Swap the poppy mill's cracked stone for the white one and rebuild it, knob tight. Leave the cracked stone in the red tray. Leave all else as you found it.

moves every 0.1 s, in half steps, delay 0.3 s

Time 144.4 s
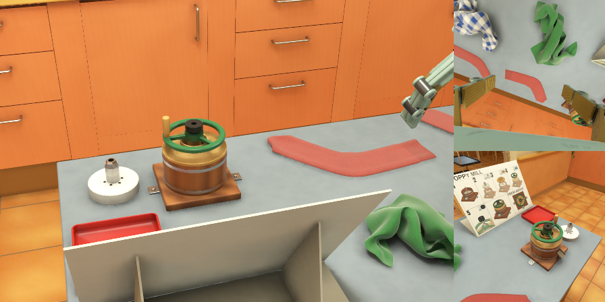C533 R602616471489591540414511451176e630434385

hold
R489500503500498500500
R471500505499496502494
R448500510497492503500
R427498516494488506486
R410496519491486508500
R394494522489484507476
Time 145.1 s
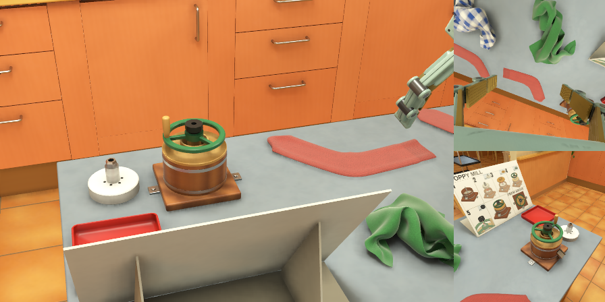C533 R597616472487591539415510448170e628435386

R385490524487482508500
R385490524485482508470
R385492524484482505500
R386496522484482503466
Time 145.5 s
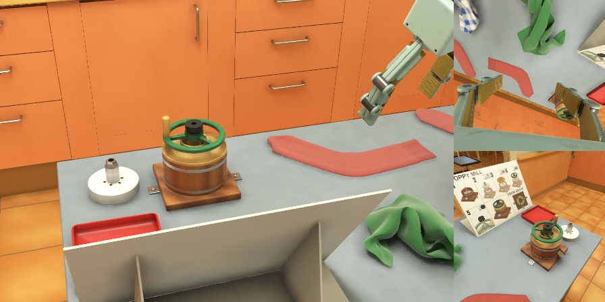C533 R576617476480593530421503439137e621439392

R386500522485482501500
R388502520485482499466
R388502522486482498500
R389504523487482496474
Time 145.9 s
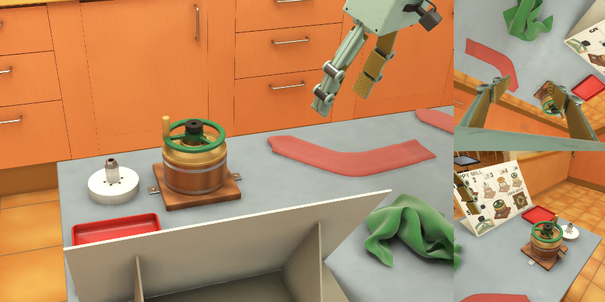C533 R552616481478596516429495430095e609445400

R390506521490484492500
R392508522492484491483
R392510522495486490500
R391514524497488489496
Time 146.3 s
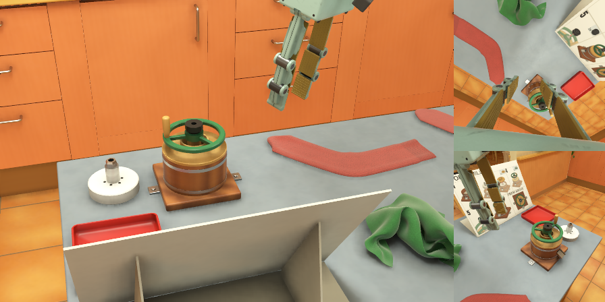C533 R529617486483599503438492422058e594456410

R394516522501490490500
R401518520503492490500
R417520517504492493500
R430524515504494495500
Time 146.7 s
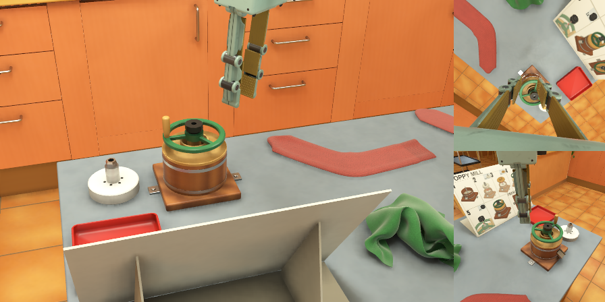C533 R506619491493600498445495417045e576471416

R452526512
R470526507503498499500
R486518504
R493508502
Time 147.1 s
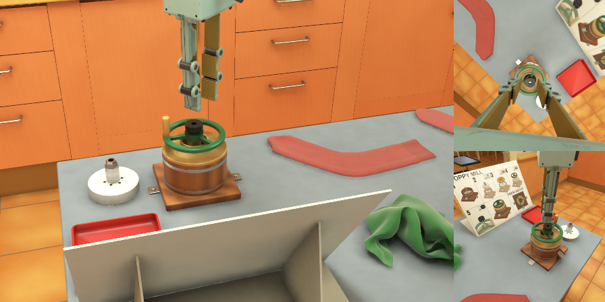C533 R491624494500600499448499414045e563483420

hold
hold
R500504500
R501516498
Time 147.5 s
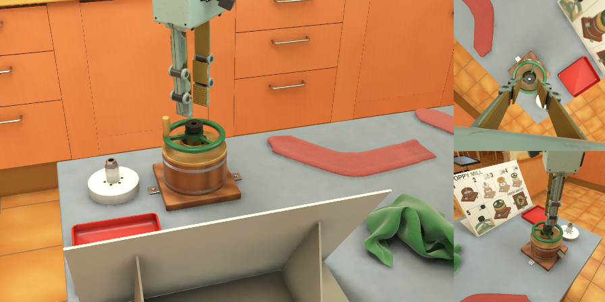C533 R489626494500600499449500414045e561485420

R501532498502500501500
R501542498
R501544498
R500534500
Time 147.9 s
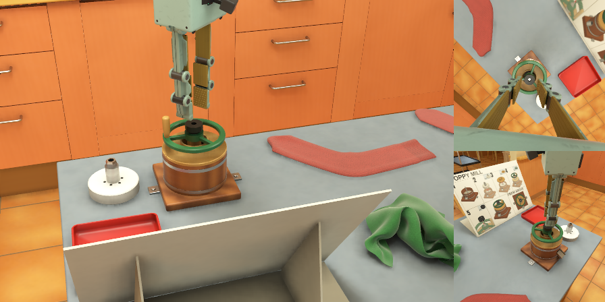C533 R489630494500600500449500414045e560486421

R500522500
R502510501
hold
R500500500
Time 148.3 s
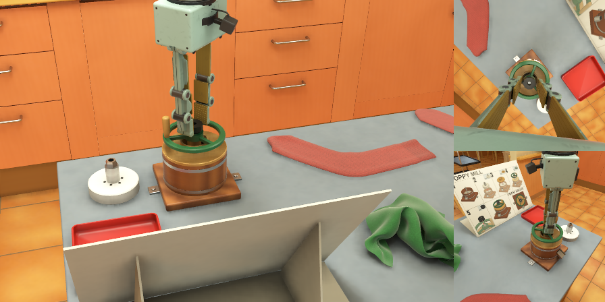C533 R489637494500600500449500414045e559489422

R498500499500500500477
hold
R500500500
hold
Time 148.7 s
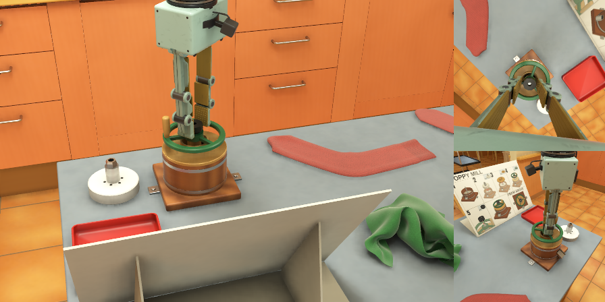C533 R489637494500600500449500414045e559489422

hold
hold
R500498500500466500500
R500498500500432500500
R500498500500418500500
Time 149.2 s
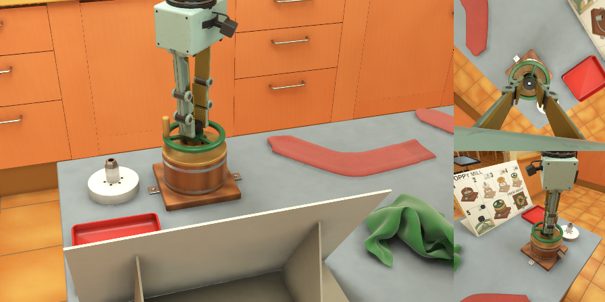C533 R489638494500600500449500414034e559489422

R500498500500418500500
R500498500500420500500
R500498500502420501500
R500498500502418501500
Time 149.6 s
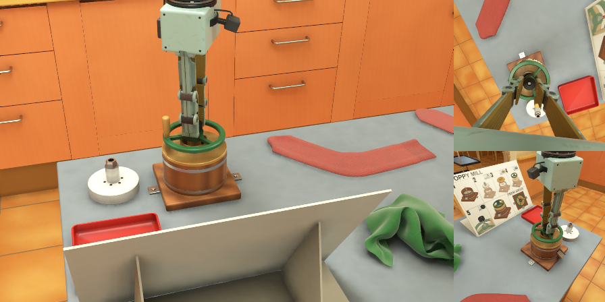C533 R489638494499600500494500400034e559489423

R500498500501418498500
R500498500503418499500
R500498500502420501500
R500498500500420500500
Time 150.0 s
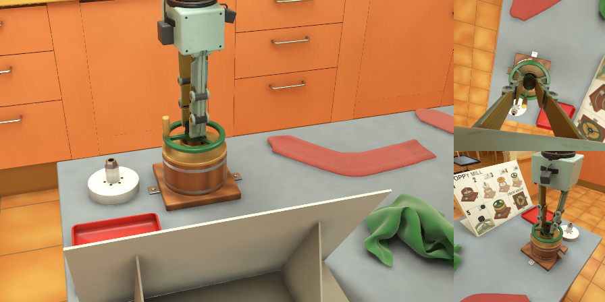C533 R489638494499600500553500415034e559489423

R500498500502420501500
R500498500502420501500
R499498502500418500500
R499498502500418500500
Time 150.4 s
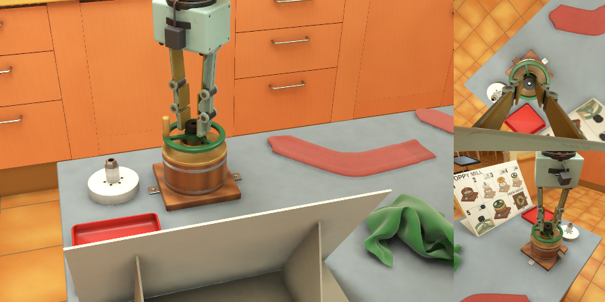C533 R489638494500600500592500462034e559489422

R499498502502420501500
R499498502502420501500
R499498502502420501500
R499498502502418501500
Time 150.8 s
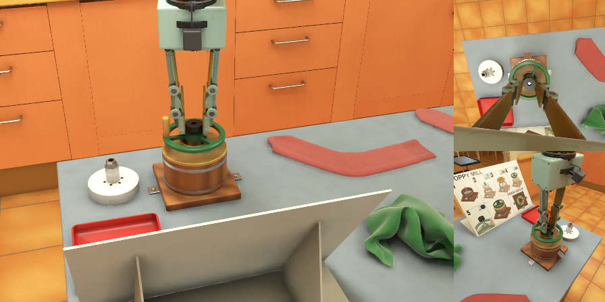C533 R489638494500600500598500522034e559489423

R499498502502418501500
R499498502502420501500
R497498501502420501500
R497498501502420501500
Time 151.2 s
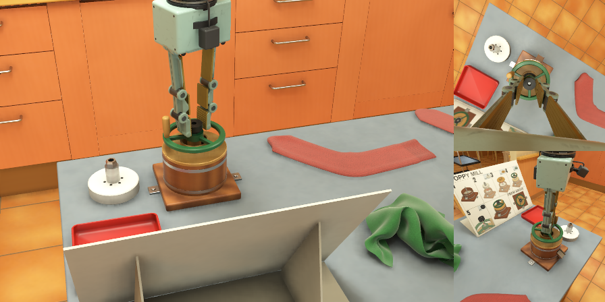C533 R489637494500600500566500575034e559489423

R498498499502420501500
R500498500502418501500
R498498499502418501500
R498498499503420499500
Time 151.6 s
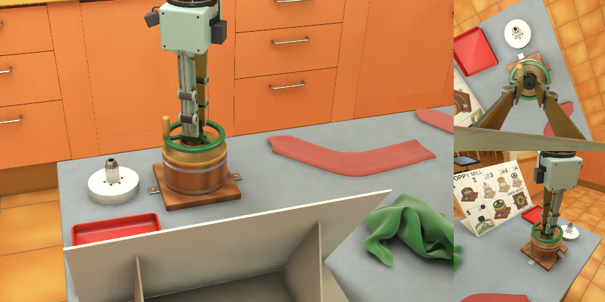C533 R489637494499600500512500599034e559489423

R498498499502420501500
R498498499502420501500
R500498500502420501500
R498498499502418501500
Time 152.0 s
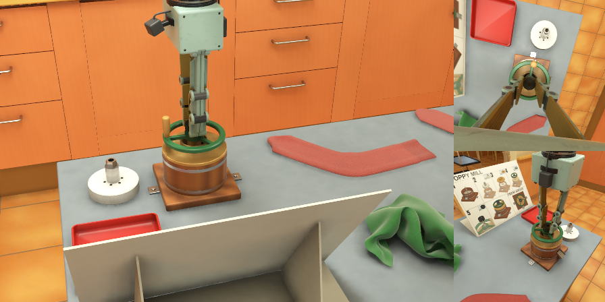C533 R489637494500600500452500588034e559489423

R498498499502418501500
R498498499502420501500
R500498500501420503500
R500498500499420502500
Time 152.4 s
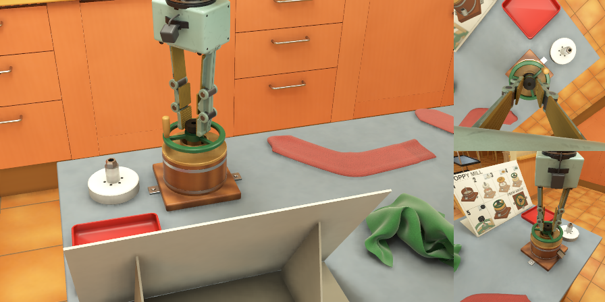C533 R489637494500600500410500544034e558489423

R500498500500420500500
R501498498502420501500
R501498498499440502500
R500498500499472502500
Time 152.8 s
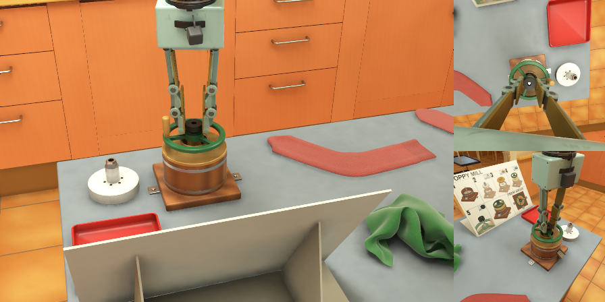C533 R489637494500600500401500484034e558489422

hold
hold
R500498500500502500510
R500498500500500500508
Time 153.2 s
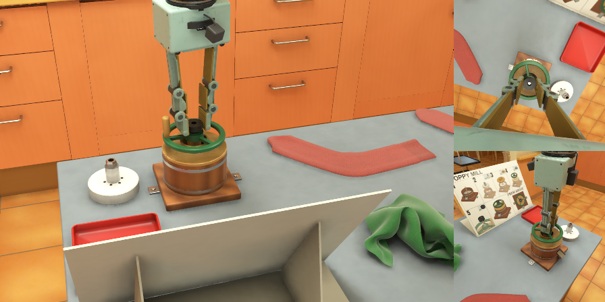C533 R489637494500600501413500451034e559489422

hold
hold
R501500498499508502500
R501500498499538502500
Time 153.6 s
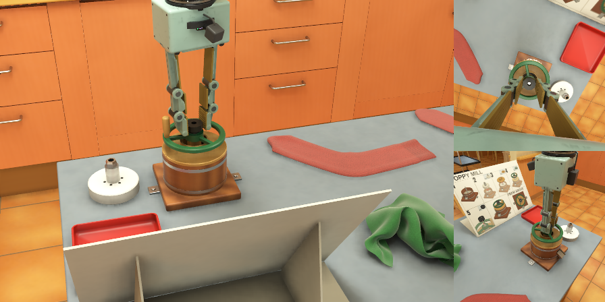C533 R489637494500600501413500451043e559489422

R500500500500568500500
R500500500498580499500
R500500500498580499500
R500500500500580500500
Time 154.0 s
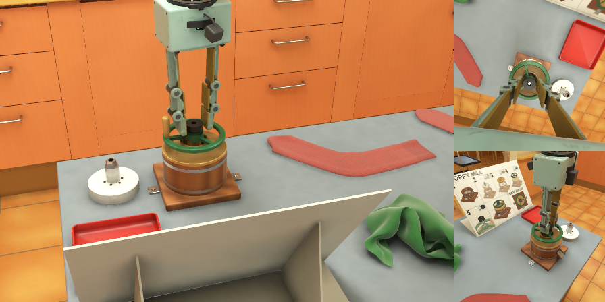C533 R489637494499600500405499468042e559488422

R498502499500580500500
R500500500500580500500
R500500500500580500500
R500500500500578500500
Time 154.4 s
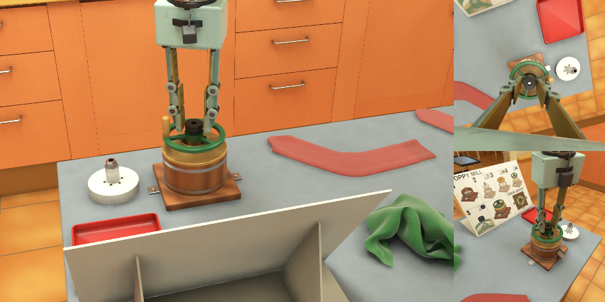C533 R489637494500600500404500529042e559489422

R500500500500578500500
R500500500500580500500
R500500500499580502500
R500500500499580502500
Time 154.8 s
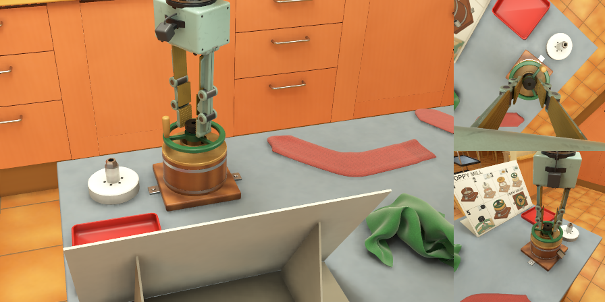C533 R489637494500600500438499578042e559489422

R500500500500580500500
R500500500498580499500
R500500500498580499500
R500500500500580500500
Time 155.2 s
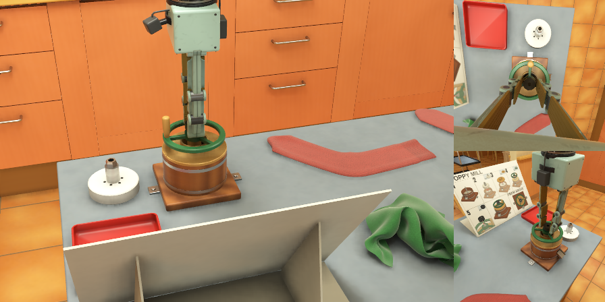C533 R489637494499600501494499600042e559488422

R498500499500578500500
R500500500500578500500
R502500501500580500500
R500500500499580502500
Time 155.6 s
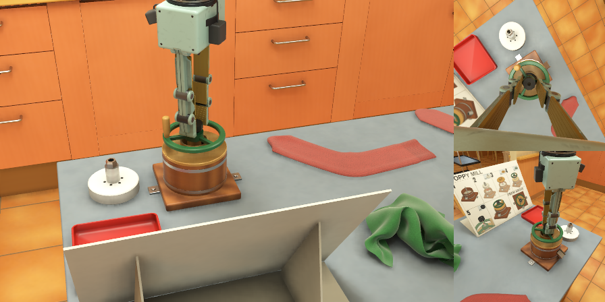C533 R489637494500600500552500585042e559489422

R500500500499580502500
R500500500500580500500
R500498500500580500500
R500500500500580500500
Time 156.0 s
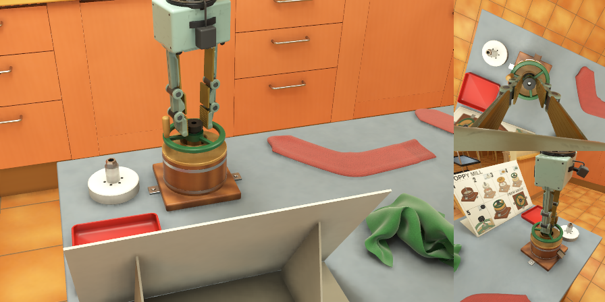C533 R489637494499600500592500540042e559489422

R500500500500580500500
R498500499499578502500
R500500500499580502500
R502500501498580499500
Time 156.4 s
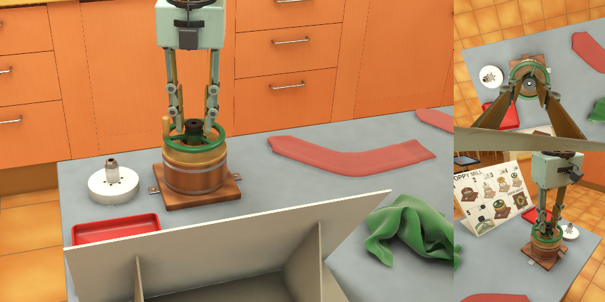C533 R489637494500600501598500480042e559489422

R500500500498580499500
R500500500500580500500
R500500500500578500500
R498500499500570500480
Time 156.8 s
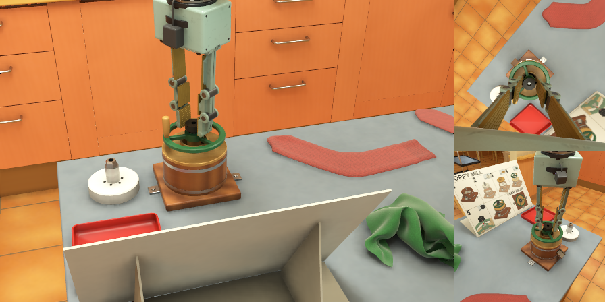C533 R489637494500600500569500428042e559489422

R500502500500542500500
R500500500500514500500
hold
hold
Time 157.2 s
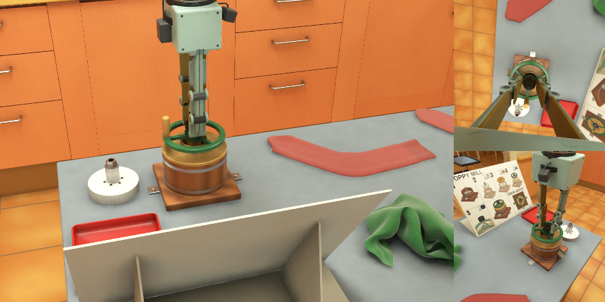C533 R489637494500600500521500402036e559489422

hold
R500500500500466500500
R500500500500432500500
R500498500500420500500
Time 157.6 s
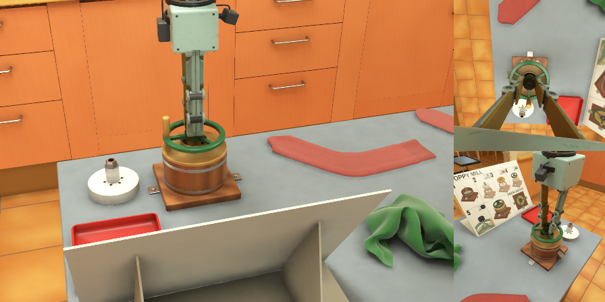C533 R489637494500600500519500402034e559489422

R500498500500420500500
R500498500502420501500
R500498500500420500500
R500498500500420500500
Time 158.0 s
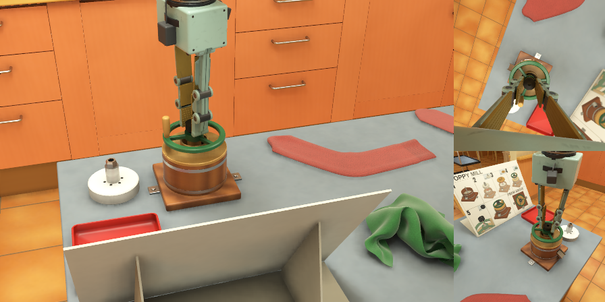C533 R489637494500600500568500427034e559489422

R500498500502420501500
R500498500502420501500
R500498500502420501500
R500498500500420500500
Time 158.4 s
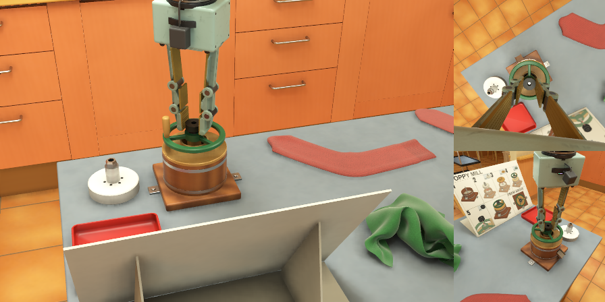C533 R489637494500600500598500479034e559489422

R500498500500420500500
R500498500502420501500
R500498500502420501500
R500498500500420500500
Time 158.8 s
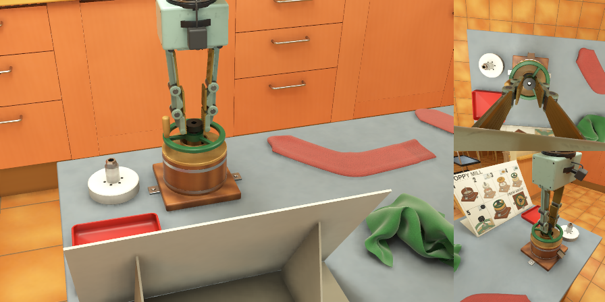C533 R489637494500600500592500539034e559489423

R500498500500420500500
R500498500502420501500
R500498500502420501500
R500498500501420498500
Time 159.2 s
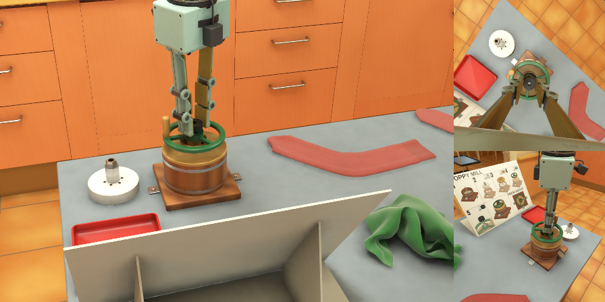C533 R489637494499600500554500584034e559489422

R500498500501420498500
R498498499502420501500
R498498499502420501500
R500498500502420501500
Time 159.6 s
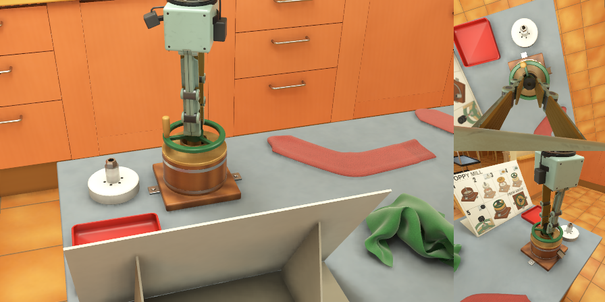C533 R489637494500600500496500600034e559489423

R500498500502420501500
R500498500502422501500
R498498499502420501500
R498498499502420501500
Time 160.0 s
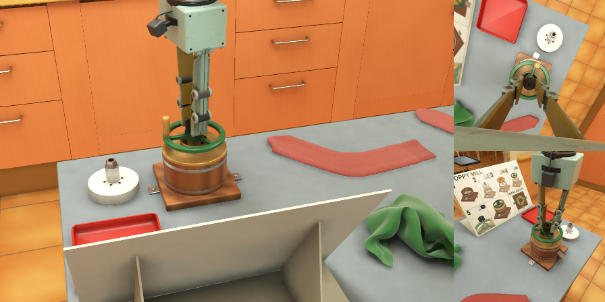C533 R489637494499600500439500579034e559489423

R500498500502420501500
R500498500502420501500
R500498500502420501500
R500498500502420501500
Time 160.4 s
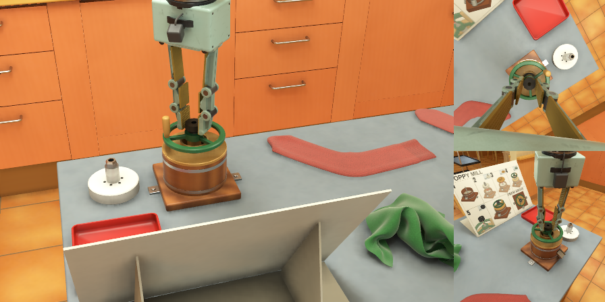C533 R489637494500600500405500530034e559489423

R500498500502420501500
R500498500500426500500
R500498500500456500500
R500498500500484500500
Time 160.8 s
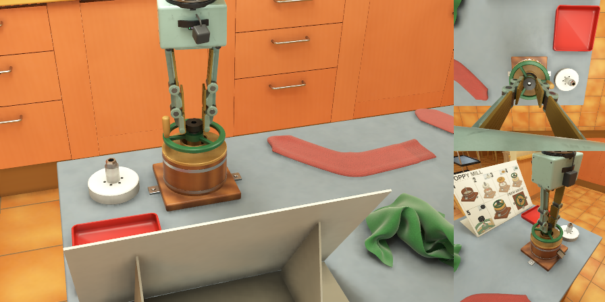C533 R489637494500600500405500470034e559489422

hold
hold
hold
hold
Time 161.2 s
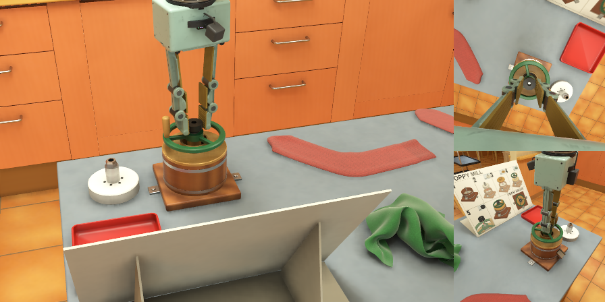C533 R489637494500600500413500451034e559489422

R500498500500502500510
R500498500500500500508
R500498500500500500500
hold
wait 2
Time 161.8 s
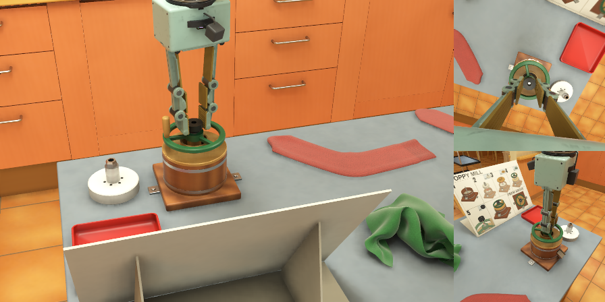C533 R489637494500600500413500451038e559489422

R501502498500518500500
R500500500499550502500
R500500500499574502500
R500500500500580500500
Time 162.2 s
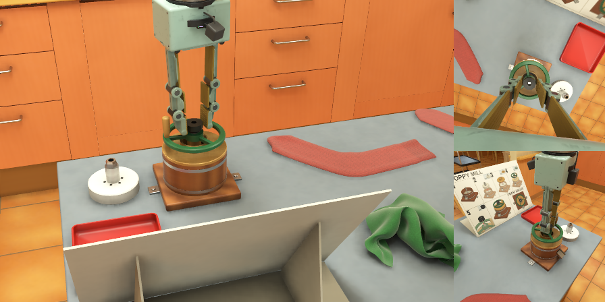C533 R489637494500600500412500453042e559489422

R500500500500580500500
R500500500500580500500
R500500500500580500500
R498500499500580500500
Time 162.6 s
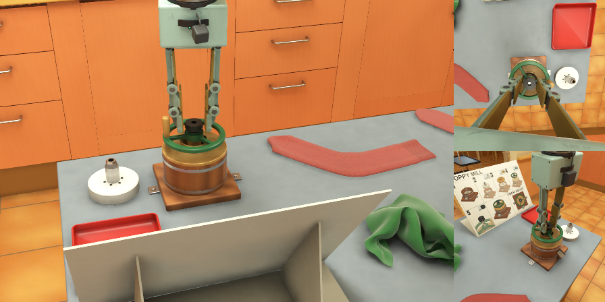C533 R489637494499600500400499505042e559488422

R500500500498580499500
R500500500497580501500
R500502500499580502500
R500500500500580500500
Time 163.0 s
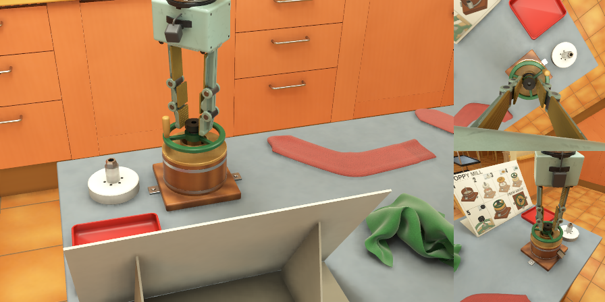C533 R489637494500600501421499561042e559489422

R500500500500578500500
R500500500500578500500
R500500500500580500500
R500500500500580500500
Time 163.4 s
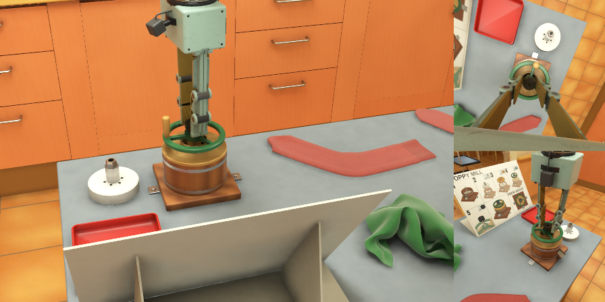C533 R489637494499600500470499595042e559489422

R500500500498580499500
R500498500500580500500
R500500500500580500500
R501500498499580502500
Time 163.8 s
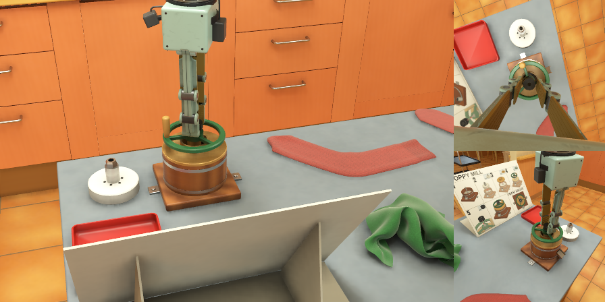C533 R489637494500600501530500595042e559489422

R500500500499580502500
R500500500500580500500
R500500500498580499500
R500500500498578499500
